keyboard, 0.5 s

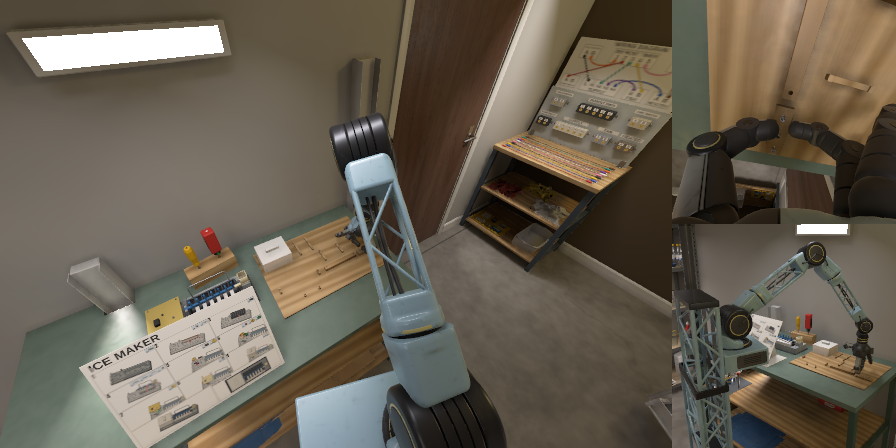R 113 884 778, 0 100 0, -69 0 72, 11, tips 0 -18 158, 30 123 159, 0 16 160, -30 125 157. Base. Camera 928, 0 69 73, 100 0 0

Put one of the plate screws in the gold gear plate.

> f15 q1 index 0 1 -1
